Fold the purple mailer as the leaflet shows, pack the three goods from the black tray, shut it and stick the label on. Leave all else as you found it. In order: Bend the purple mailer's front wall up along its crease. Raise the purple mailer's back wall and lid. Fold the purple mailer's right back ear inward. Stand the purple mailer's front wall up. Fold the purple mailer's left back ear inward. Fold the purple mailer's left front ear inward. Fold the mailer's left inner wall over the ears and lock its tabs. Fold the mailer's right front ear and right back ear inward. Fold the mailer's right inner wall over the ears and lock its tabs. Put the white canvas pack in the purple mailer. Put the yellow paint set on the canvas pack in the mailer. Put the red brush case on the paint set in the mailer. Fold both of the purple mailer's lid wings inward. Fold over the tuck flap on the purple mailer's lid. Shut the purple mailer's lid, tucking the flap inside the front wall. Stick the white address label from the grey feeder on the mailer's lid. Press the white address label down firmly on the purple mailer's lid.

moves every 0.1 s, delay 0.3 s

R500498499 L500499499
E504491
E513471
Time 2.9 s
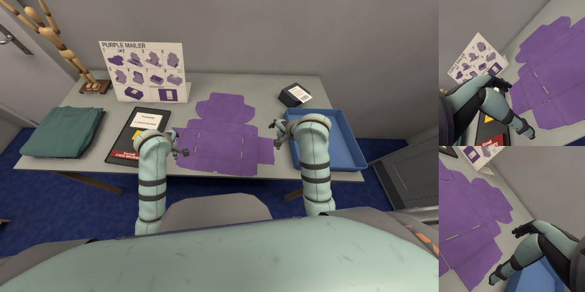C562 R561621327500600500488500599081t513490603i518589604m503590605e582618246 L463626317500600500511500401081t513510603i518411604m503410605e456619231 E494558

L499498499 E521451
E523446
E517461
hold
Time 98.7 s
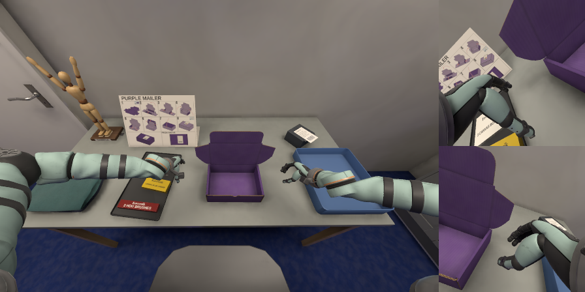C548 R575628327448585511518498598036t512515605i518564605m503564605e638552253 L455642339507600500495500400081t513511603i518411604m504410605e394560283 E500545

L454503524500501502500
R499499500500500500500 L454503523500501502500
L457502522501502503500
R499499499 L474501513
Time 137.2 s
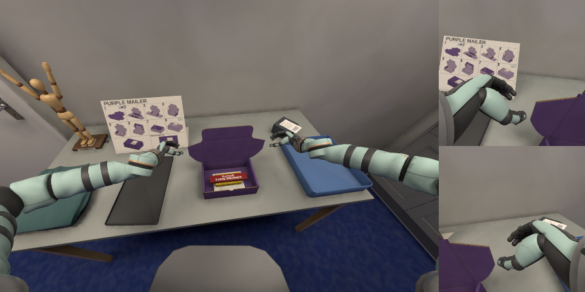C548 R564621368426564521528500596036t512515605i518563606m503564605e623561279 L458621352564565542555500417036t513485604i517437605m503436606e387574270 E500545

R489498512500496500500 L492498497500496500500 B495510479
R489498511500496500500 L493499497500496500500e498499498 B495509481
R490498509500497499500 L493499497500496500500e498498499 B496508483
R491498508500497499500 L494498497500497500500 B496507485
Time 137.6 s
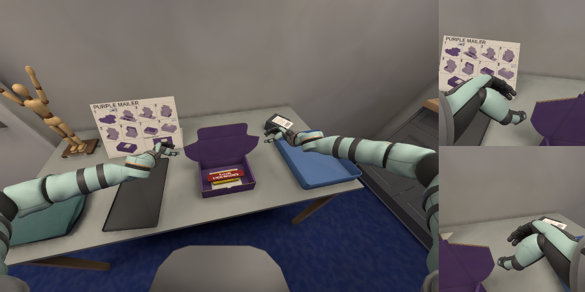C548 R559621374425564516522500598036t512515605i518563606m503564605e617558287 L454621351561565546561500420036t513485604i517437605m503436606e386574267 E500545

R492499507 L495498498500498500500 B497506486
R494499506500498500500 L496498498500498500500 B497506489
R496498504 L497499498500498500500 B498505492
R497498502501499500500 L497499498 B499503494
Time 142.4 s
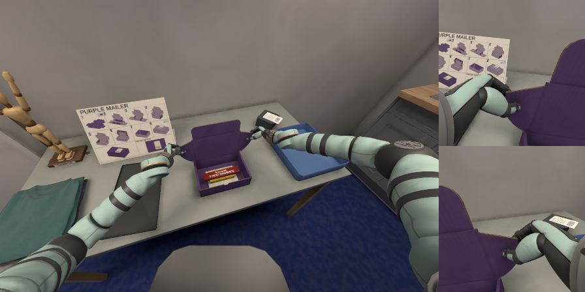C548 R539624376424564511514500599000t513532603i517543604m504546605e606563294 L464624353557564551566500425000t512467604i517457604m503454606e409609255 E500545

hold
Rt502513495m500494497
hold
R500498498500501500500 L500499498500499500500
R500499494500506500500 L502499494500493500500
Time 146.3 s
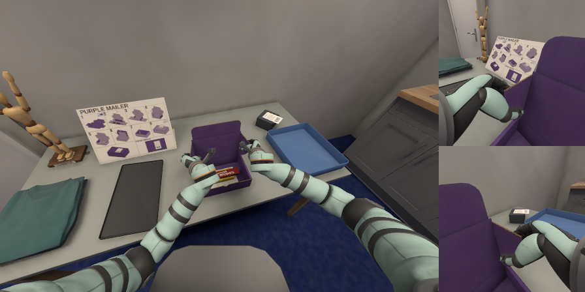C548 R532624361446564554571500570026t512522605i519560605m504559606e599599277 L477624345515564575598501480024t513477604i518441606m504441606e452621251 E500545

R522493485500488500500m500497499 L484493478500514499500
R526495491500487500500i499499500 L477496482500515500500i500503499
R530501506500486500500 L467501491500515500500e443494488
R532507520500486500500m500501500 L461506502500514500500i500499499e437486494
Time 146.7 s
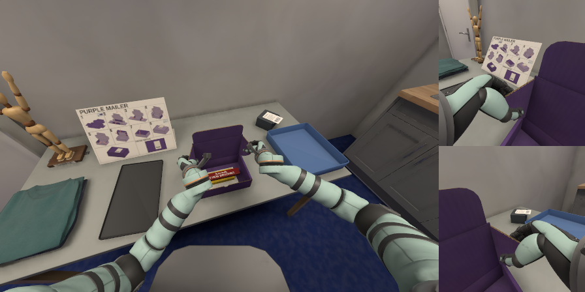C548 R538622356440564547562500579022t512522605i518556605m504556606e609596271 L474622338526564572594500466021t513478604i518444606m504443606e442623244 E500545

R521509529500488500500 L468510515500512500500i500498500e448482504
R506509533500489500500 L479511526500511500500e463481515
R494510533500490500500 L487510532500510500500e475483523
R488508530500491500500 L493508532500508500500i500499500e484485525
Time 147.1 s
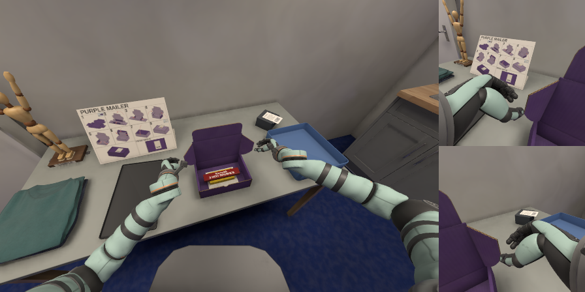C548 R550626365431565533543500590022t512522605i517556605m504556605e618584273 L460626340542564564583500445021t513478604i518445605m504443606e418618242 E500545

R491503518 L497504519500505500500
R497499505 L499499505
R500498498500500500500
R500498497
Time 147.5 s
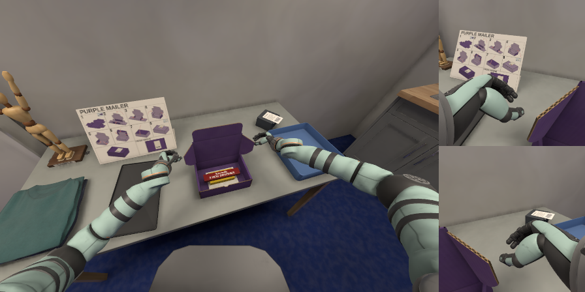C548 R547629375428564525533500594022t512522605i517556605m504556605e611578284 L457629350548565559577500437021t513478604i518444605m504443606e410611249 E500545

hold
hold
hold
L500499500
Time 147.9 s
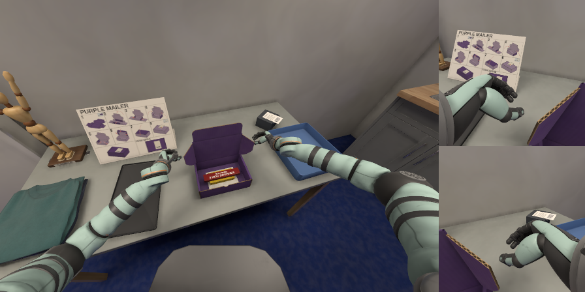C548 R547629376428564525533500594022t512522605i517556605m504556605e610578285 L457629350548564559577500436022t513478604i518443605m504443606e409611251 E500545

L501499499
hold
R500499499
hold
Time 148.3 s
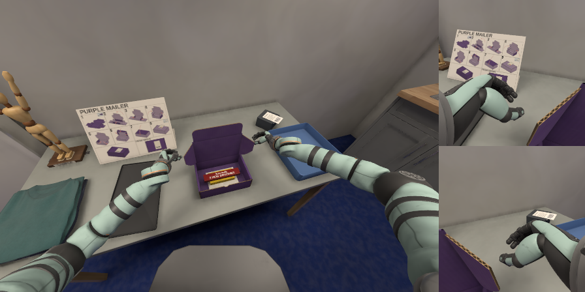C548 R547629375428564525533500594022t512522605i517556605m504556605e611578284 L457629350548564559577500436022t513478604i518443605m504443606e410612250 E500545

hold
R492498493500495500500t500499500i500502500m500502500 L509498498500505500500t500502500i500498500m499499499
R485498487500489500500t500498500m500503500 L518498496500511500500t500504500i500497500m499497499
R485498488500486500500t500496500i500504500m500504500 L517498497500514500500t500504500i500496500m500496499
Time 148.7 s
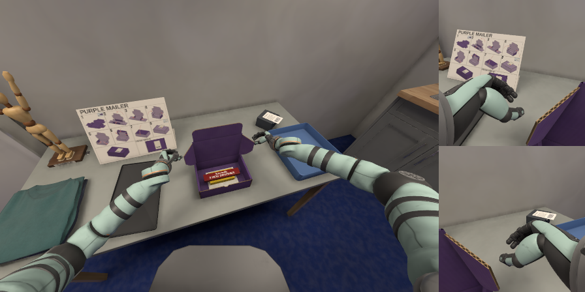C548 R547629376428564525533500594022t512522605i517556605m504556605e610578285 L457629350548564559577500437022t513478604i518443605m504443606e410612250 E500545

R488498491500484500500t500498499i500502500m500502500 L513498499500515499500m500497500
R490498494500484500500t500495499i500504500m500504500 L511498500500516499500t500504500i500496500m500496500e482482512
R490498495500484500500t501497500i500501500m500502500 L509499500500517500500e481479514
R490498496500483500500t501492500i500505500m500505500 L509498500500517500500t500507500i500496500m500495500e483478515
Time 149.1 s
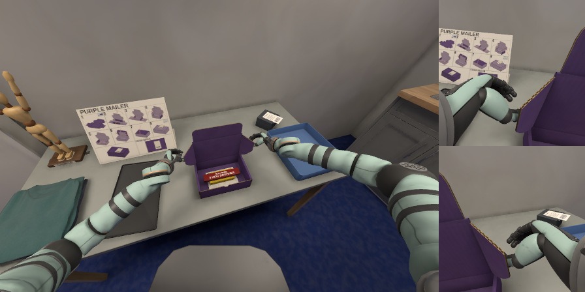C548 R540629371424564510513500599028t512519605i518560605m504560605e609570290 L465629350559564549563500423029t513481604i518440605m503440605e406608253 E500545

R491497496500483500500t501494500i500503500m500502500 L510498501500517500500m500498500e486477517
R490497495499483499500t502491500i500505500m500504500 L510498502500517500500t501508500i500497500m500497500e488475521
R488498495499483499500i500502500m500502500 L511497502499517500500t502507500m500498500
R487498496499482499500t503493500i500503500m500504500 L512497503498518500500t502507500i500497500m500497500
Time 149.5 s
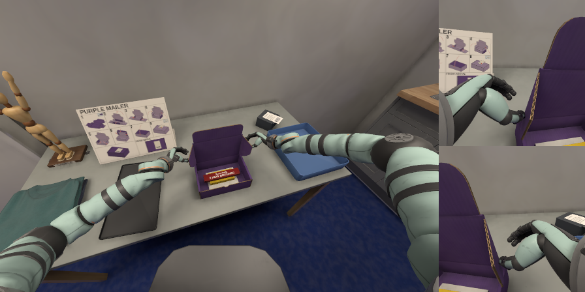C548 R537629369424564491488499599036t511515604i518564605m504564605e601558298 L470629350570564532541500409037t512485604i518436605m503435605e399599259 E500545

R487498496499483499500t504494500 L513497503498518500500t503506500m500497500
R486498496498484499500i500502500 L512497503499516499500t504504501
R486499496498488500500t504503501i500499500m500499500 L512497503499512499500t503497501i500501500m500501500
R487499496499500501500t503510501i500496500m500497500 L511497502499500500500t503490500i500504500m500502500
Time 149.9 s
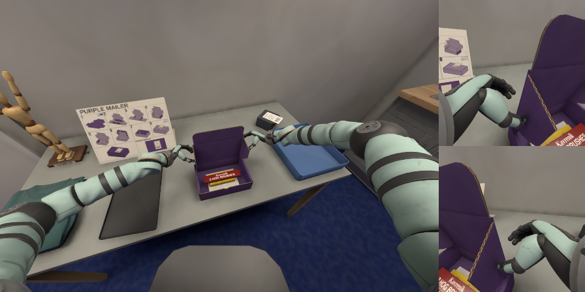C548 R532629367430565471462501592048t510507604i518567605m504568605e589556304 L475629350575565510515498401047t510492604i518433605m503432605e395585271 E500545

R489499495500512501500t503519499i500490499m500495499 L511498501500488500500t503481498i500510499m500505499
R490498494500518501500t503522497i500489498m500494498 L511498501500483499500t503485499i500507500
R490499495500518501500t502511498i500496499m500498499 L509498502500482499500t502494500i500503500m500503500
R492500498500512500500t502502500i500499500m500497500 L506499504500486500500t502497500i500502500m500503500
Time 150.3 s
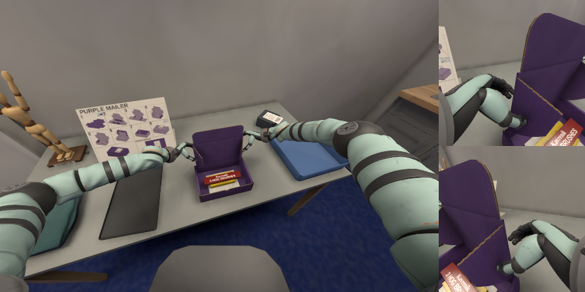C548 R527629365431565468460503591039t511512604i518563605m504565605e586556304 L480629352576564508513497401039t511487604i518437605m503434605e398585273 E500545

R493499500499506500500t502499501i500498500m500497501 L504500504501492500500m500503501
R493499500499504501500 L503500504501496500500t502497500i500503500m500503500
R493500500t502501500 L503499503500497500500t501497500m500503500
R494500500500502500500t502503500i500497500m500498500 L503498503t501496500i500502500
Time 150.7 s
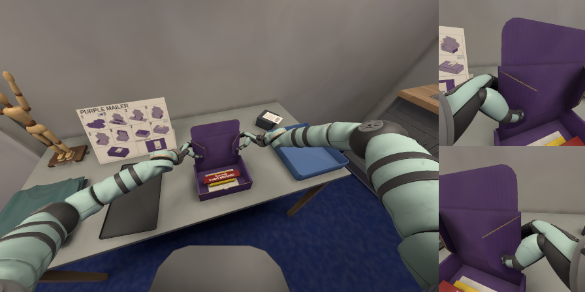C548 R523629366426564480477503597025t511522603i518558604m504561604e591555303 L482629354574564522531497405028t512480603i518441605m503438604e404597270 E500545

R494499499m500498500 L504498503500498500500i500502500m500502500
R494499499501502500500t502503500m500498500 L504499503t501496500i500502500m500502500
R494499500t501504500i500497500m500498500 L503499503500498500500t501496500i500503500m500503500
R495499501500502500500t501506499i500496499m500498499 L504499502t501494499i500504499m500503500
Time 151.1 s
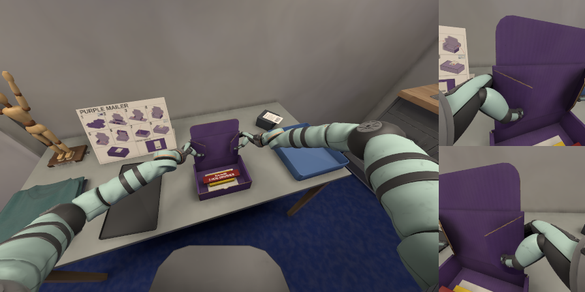C548 R521629366425564482479503598022t512523603i518556604m504558605e591556303 L484629356573564524534497406022t512477604i518444605m503441605e407598271 E500545

R496499501t501507499i500495499m500497499 L504499502t502493499i500505499m500503500
R497499499t502507498i500495499m500497499 L503499501501499500500t502492498i500506498m500503499
Rt502507498i500495499m500497500 Lt502492498i500506498m500503499
R498498498t502507498i500495499m500497500 L502498499t501492498i500507499m500504500
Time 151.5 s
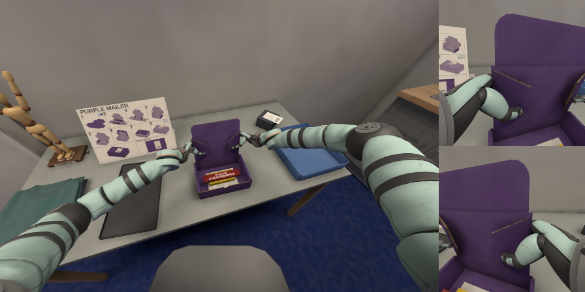C548 R519629367425564484482503598015t512527603i518553604m504555604e590557303 L485629358573564525535497406016t512474603i518446604m503445605e409599271 E500545

Rt502508498i500494499m500497500 Lt501493498i499507499m500503500
Rt501508498i500493498m500497499 Lt501492498i499508498m500504499
R499499498500500500500t501508498i500492498m500497500 Lt501491497i499510497m500505498
R499499498t501509497i499491497m500497499 Lt500491497i500510497m500505498
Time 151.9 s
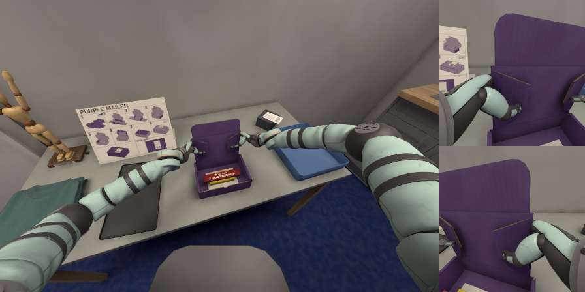C548 R519629367425564484482503598008t513530602i518551604m504552604e590557303 L485629358572564527536498407009t513469603i518448605m503447605e410600271 E500545

Rt501508497i499492497m500497499 Lt500492497i500508497m500504499
R501499498499499499500t500504499i500497499m500499500 L500499498498501500500t500497499i500503499m500501500
R503499498498499499500t500501500i501500500m500501500 L498498497497502500500t501499500i499500500m500499500
R505498498497499499500t500499500i501502500m500502500 L496498496497502499500t501500500i500499500m500499500
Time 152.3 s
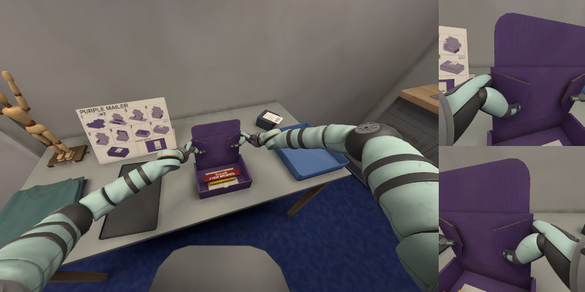C548 R519629367425564485482503598005t513532602i517549604m504550604e590557303 L485629358573564527536498407005t512468602i517451604m503450604e410600271 E500545

R507498498497499499500t500502499i500499500m500500499 L494499496497502499500t500499500i500501500m500501500
R506498498497499500500t500501499i499500500m500500499 L494498497497502499500i500500499m500500499
R506498499497498500500t500501499i499500500m500501500 L494498497497503499500t500499499m500500499
R507498499497497499500t500493500i500507500m500508501 L495498496498504499500t500505500i500493500m500493500
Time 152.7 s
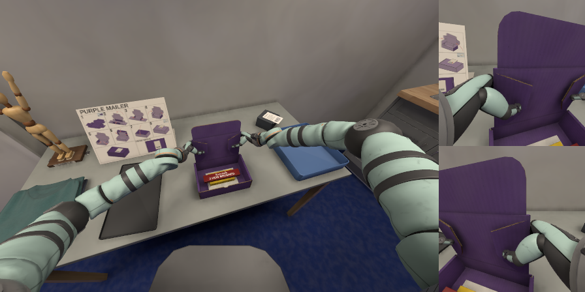C548 R521629367426564481480507598009t513529603i518551604m504552604e589554304 L484629356574564521533493406009t513470603i517449605m503448604e407597272 E500545

R507498499498495499500t500495501i500506500m500504501 L494498496498505500500t500504500i500495501m500496501
R507498500499491500500t500490501i500510500m500509501 L493498496499510500500t500510500i500491500m501492500
R508499500500486500500i500504500m500502500 L492498497500515500500t500507500i500495500m501497500
R509498501500484500500t501488500i500506500m500506500 L491498496500516500500t500513500i501491500m501493500e486458519
